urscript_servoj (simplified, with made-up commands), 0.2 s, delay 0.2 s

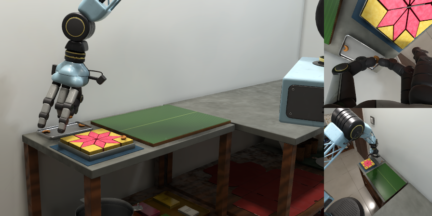R joints 24 54 29 92 -34 34 -82, 829 -34 849, 15 7 -99, -22 97 3, 4, tips 0 -17 158, 30 100 174, 0 10 160, -30 100 174. Torso joints 534. Camera 99 906 1174, 39 -89 -24, -91 -41 2
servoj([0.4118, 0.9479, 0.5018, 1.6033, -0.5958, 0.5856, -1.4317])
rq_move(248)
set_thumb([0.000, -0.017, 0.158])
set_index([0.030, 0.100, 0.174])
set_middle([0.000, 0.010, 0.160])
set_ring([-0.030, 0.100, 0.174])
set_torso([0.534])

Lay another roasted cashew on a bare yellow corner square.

servoj([0.3203, 0.8262, 0.4287, 1.8424, -0.6051, 0.4454, -1.2501])
rq_move(255)
set_thumb([0.000, -0.013, 0.156])
set_middle([0.000, 0.006, 0.157])
